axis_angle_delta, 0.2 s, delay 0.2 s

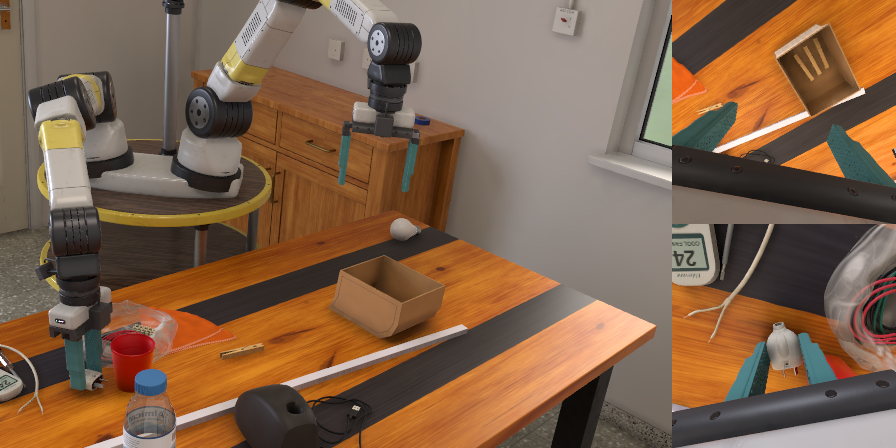R 785 40 29, 2 6 -100, -95 30 -1, 37. L 499 505 326, 0 -2 -100, 0 100 -2, 110. Camera 1935 376 820, -92 4 -38, 0 99 11

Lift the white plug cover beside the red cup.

right position: -0.3 0.4 8.0; rotation: 0.89 -0.10 0.44 1.1; gripper: 2.7
left position: 3.5 -6.7 -3.2; rotation: -0.99 -0.02 0.15 13.2; gripper: 4.9
